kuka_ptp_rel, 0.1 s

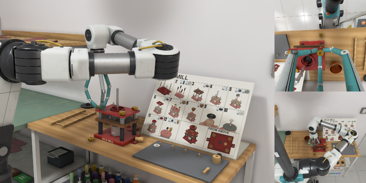R joints 93 54 -77 123 -85 103 -164, 386 -174 140, 3 -4 -100, 60 80 -2, 20, tips 0 -16 198, 14 8 198, -15 8 199. Torso joints 326. Base. Camera -531 -906 471, 83 50 -22, 52 -85 2

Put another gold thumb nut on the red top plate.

PTP_REL {A1 0.05, A2 -0.06, A3 -0.09, A4 -0.13, A5 0.10, A6 0.07, A7 2.66}
GRIP(4.7)
